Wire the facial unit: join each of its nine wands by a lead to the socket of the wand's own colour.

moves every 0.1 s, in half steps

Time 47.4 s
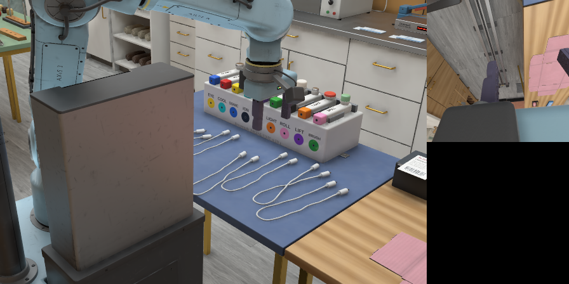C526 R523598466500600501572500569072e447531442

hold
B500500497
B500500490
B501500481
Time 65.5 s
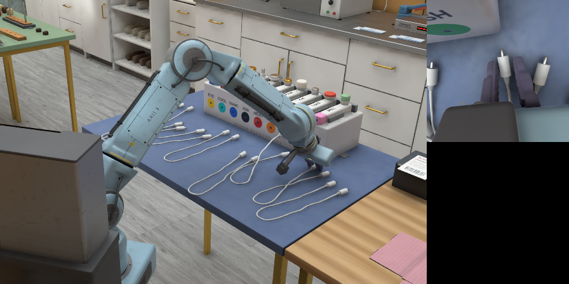C526 R577675571538584539573499431019e487590545

hold
R500498500498500500481
hold
hold
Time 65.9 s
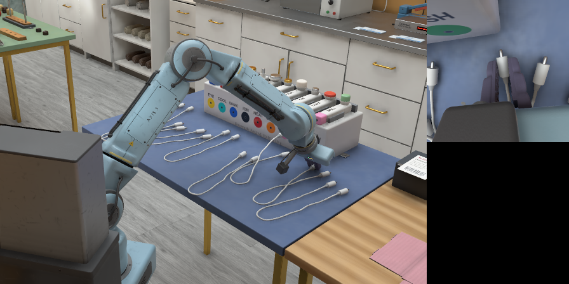C526 R577675571538584538573498431013e487590545

hold
hold
hold
R498492500
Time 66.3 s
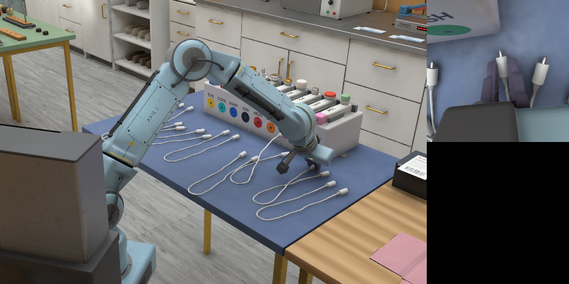C526 R577675571538584538573498431012e487590545

R498474502
R494460511502502500500
R485460526502506500500
R477468534500508500500
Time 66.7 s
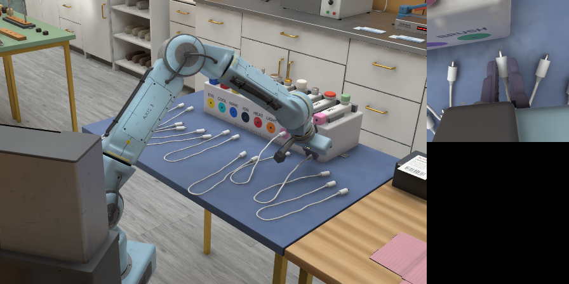C526 R574667575539584538571499429012e483588546

R477480536500508500500
R485490526
R494496511500502500500
R498498502
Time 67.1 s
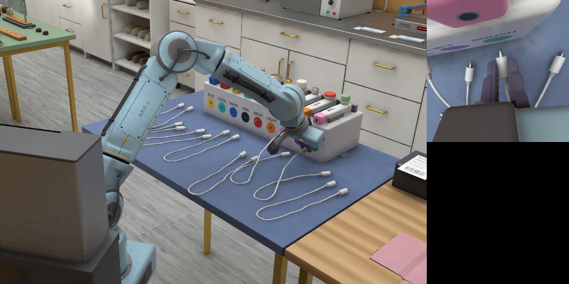C526 R572665580540584537568499427012e478587549

hold
hold
R505500505e500508510
R511498512
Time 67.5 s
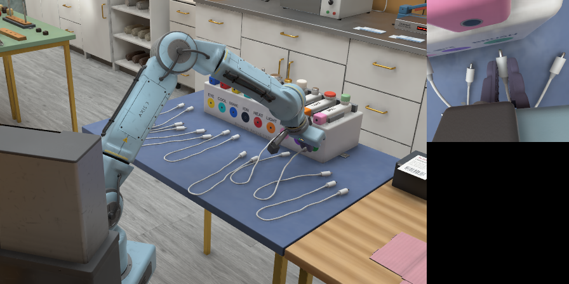C526 R572664581540584537568499427012e478587549

R516498517
R518500515
R518500515
R516500515
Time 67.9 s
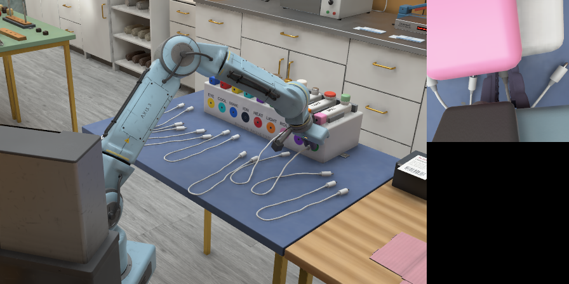C526 R575664583540584536568499427012e480591552

R513500513
hold
R503500505
R498500500
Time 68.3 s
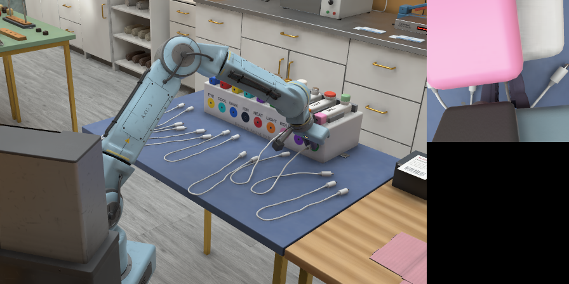C526 R576664583540584536568499427012e480591552

R498500498
hold
hold
R498498498500500500510
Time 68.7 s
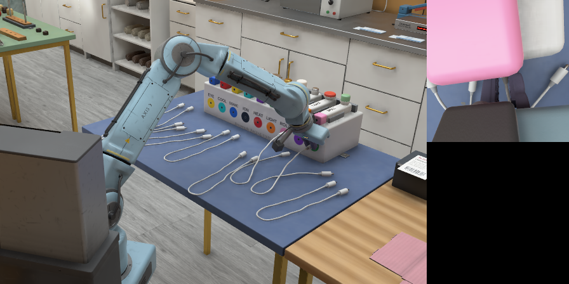C526 R575664583541584537568499427012e480590552

R498498498500500500507
hold
hold
R489490498
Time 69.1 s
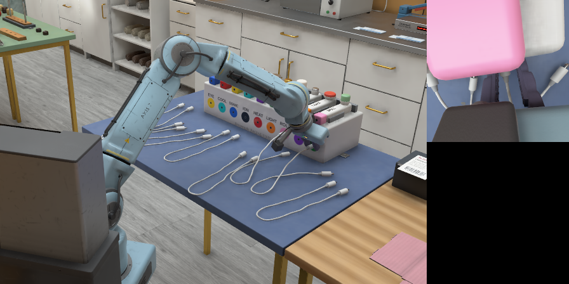C526 R575664583540584537568499427022e480590552

R474472491
R456466495500508500500
R446482506500524500500
R438498518500534502500
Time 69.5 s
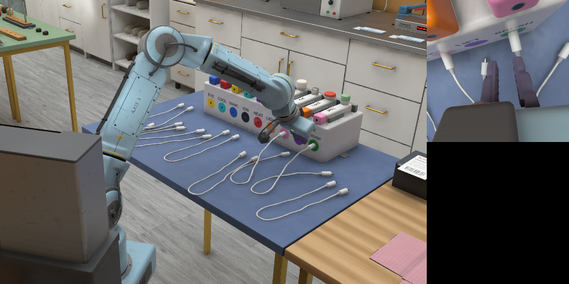C526 R565659584544584532559500420019e470585551

R432504519498538502500
R434504518498536502500e415508551
R443504519500530500500e423516550
R461502511500522500500e448514532
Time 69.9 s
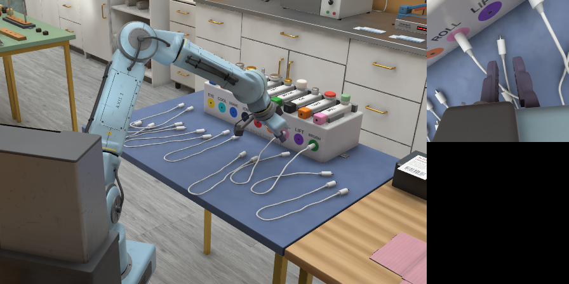C526 R552659587550584521538500408019e453586561

R480502504
hold
hold
hold
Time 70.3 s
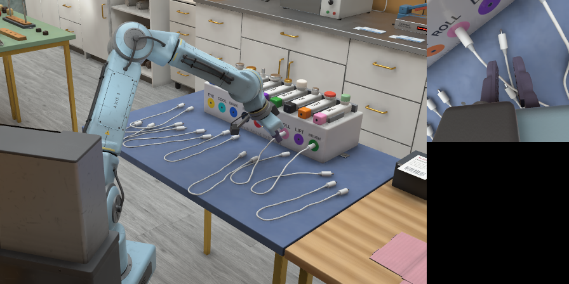C526 R551660588551584520536500407019e450587563

R524518509498498500500
R545536519
R542552515500498500500
R520554508
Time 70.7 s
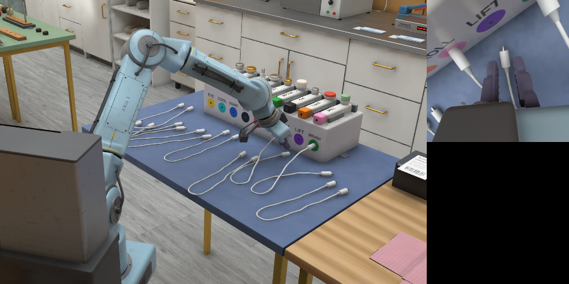C526 R558668590550584520537500407019e458592566

R509548504
R502538502
R500520498
hold
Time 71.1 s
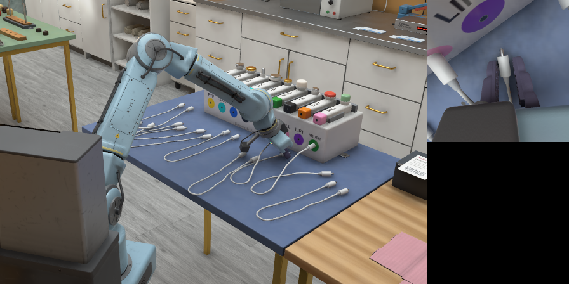C526 R559675591550584520537500407019e461594567

hold
hold
R500500500500500500481
hold
hold
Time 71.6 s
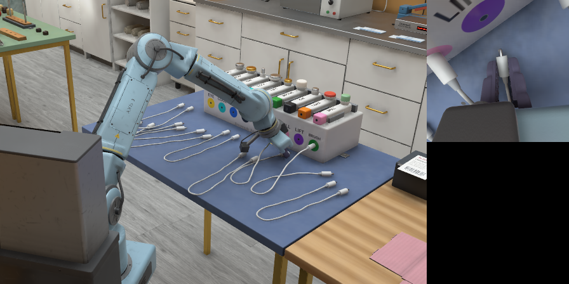C526 R559675591550584520537500407013e461594567

hold
hold
hold
R500488500
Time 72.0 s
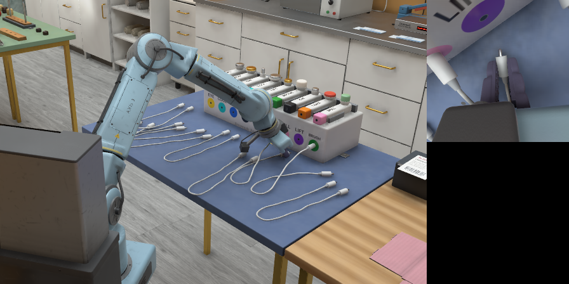C526 R559675591550584520537500407012e461594567

R500466500
R503446497500496500500
R510436492500488500500
R522432481500478500500e518468459
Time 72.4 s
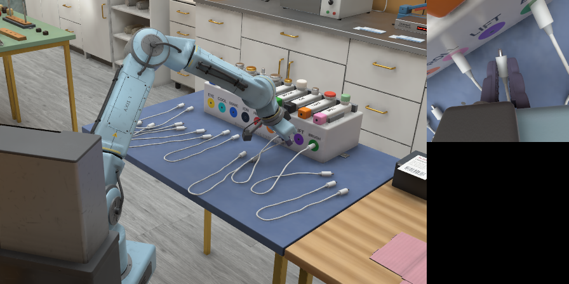C526 R560663589549584523543500410012e460590564

R533434472500472500500
R540436469500470500500
R542438466500470500500
R535446472500474500500
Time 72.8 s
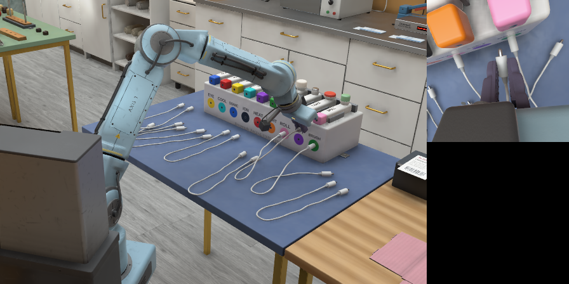C526 R568649582543584533562499421012e468584552

R528456478502478500500
R519472486502486498500
R508488492500494500500
hold
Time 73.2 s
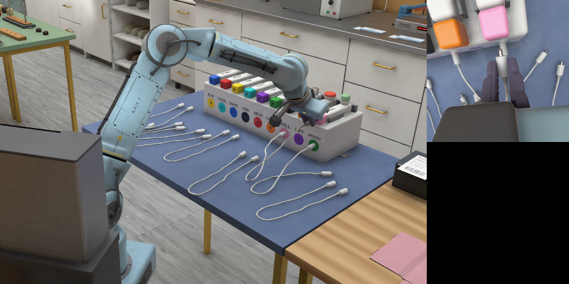C526 R571644580540584537568499427012e473583547

R500500500500500500500
hold
R503502503
R508504508498500500500
R511504514
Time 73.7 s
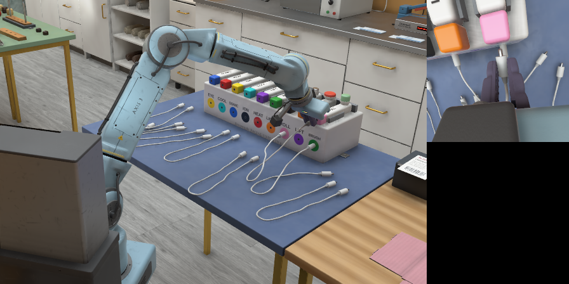C526 R573645581540584536568499427012e474583547

R516502515
R516498515
R516500515
R516502515
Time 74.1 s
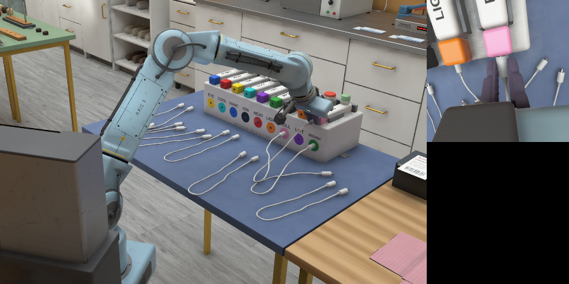C526 R575645584539585535568499427012e476586550

R510500510
R508500507
R500500502
R498500498
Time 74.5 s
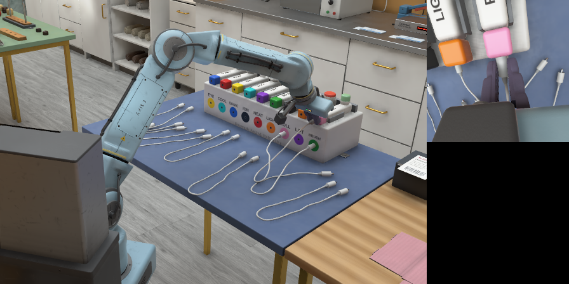C526 R575645584539585536568499427012e476587550

R498500498502500500500
hold
hold
R500500500500500500510
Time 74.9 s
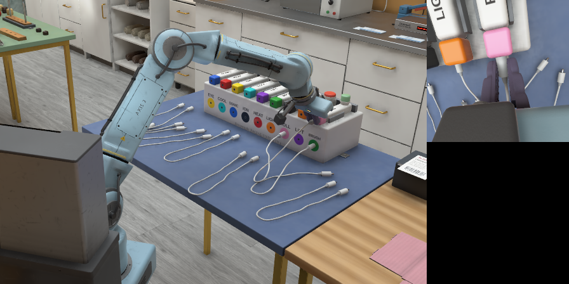C526 R575645583539585536568499427012e476586549

R500500500500500500507
hold
hold
R499496496
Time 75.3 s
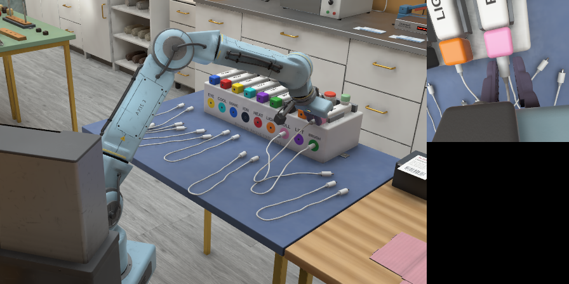C526 R575644583539585536568499427019e476586549

R489480486
R481466471500502500500
R490480443500508500500
R504510417500512500500e494482473
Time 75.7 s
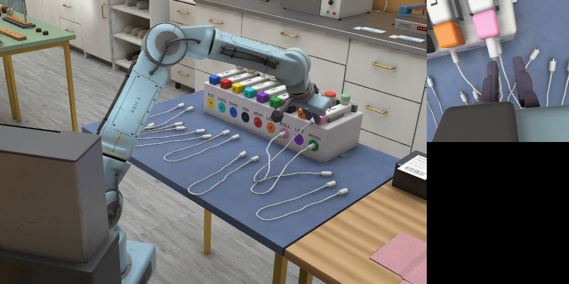C526 R573641574541584535565499424019e473582545

R512536405500512500500e505488474
R511552410500512500500e513494477
R511560412500514500500
R510560414500514500500
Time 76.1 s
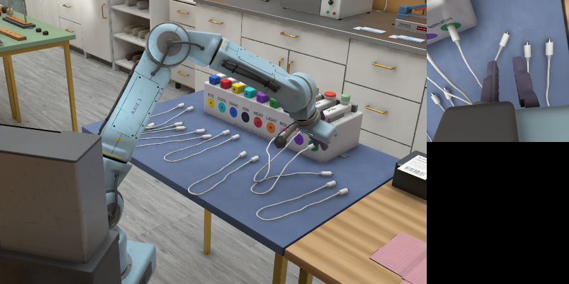C526 R575652554544584531557500418019e475580539

R510552424500512500500
R509544439500510500500
R504524464
R501508487
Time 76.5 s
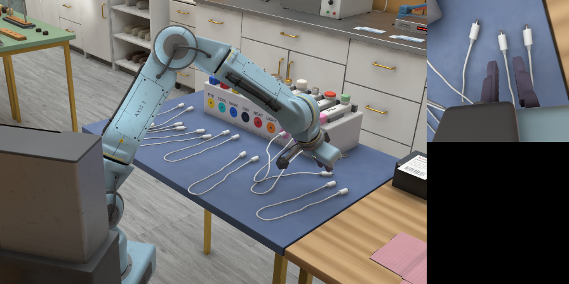C526 R576659543546584528553500415019e480580535

hold
hold
R519518514
R539538528
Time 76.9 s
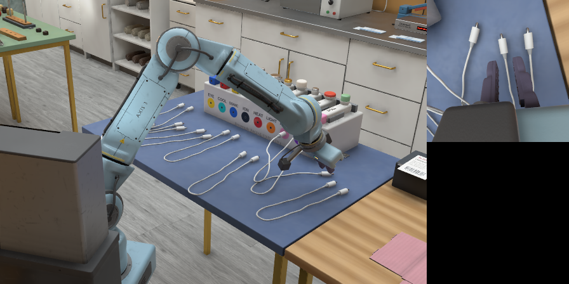C526 R579662545546584528553499415019e481582536

R536552525
R519554512
R507548505
R503540503
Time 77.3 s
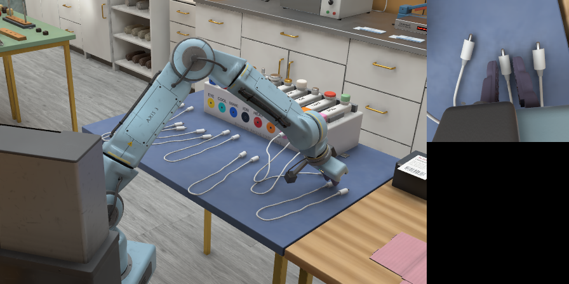C526 R583673548546584528553499415019e489588539

R500520500
hold
hold
hold
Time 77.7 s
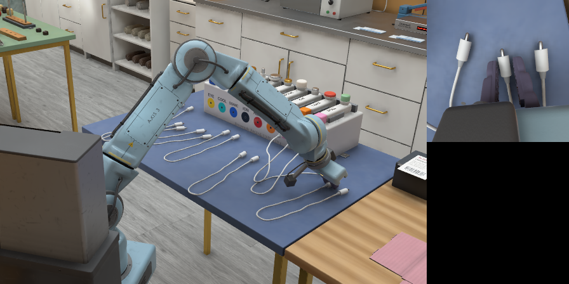C526 R583675548546584528553499415019e490589539

R500500500500500500481
hold
hold
hold
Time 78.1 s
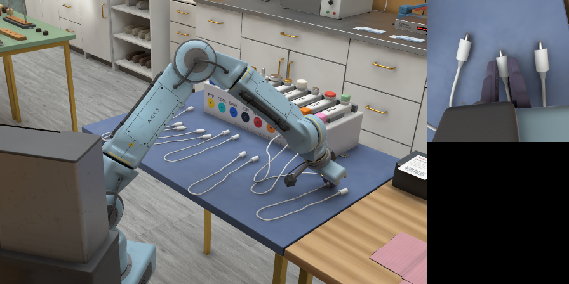C526 R583675548546584528553499415012e490589539

hold
hold
R500496500e496500509
R498472502
